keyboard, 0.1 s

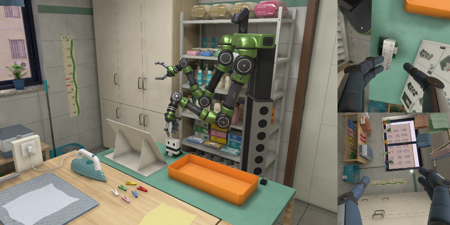R -96 324 2241, -98 -1 20, 0 -100 0, 106, tips 0 -63 146, 12 61 147, -12 61 147. L 14 662 1721, 4 100 4, -57 5 -82, 42, tips 0 30 145, 12 -29 147, -12 -29 147. Base. Camera 840, 0 29 96, 100 0 0

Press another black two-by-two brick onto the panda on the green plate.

R> a1 f1 w1 x1 L> a1 w1 x1 B 14 -19 3.0
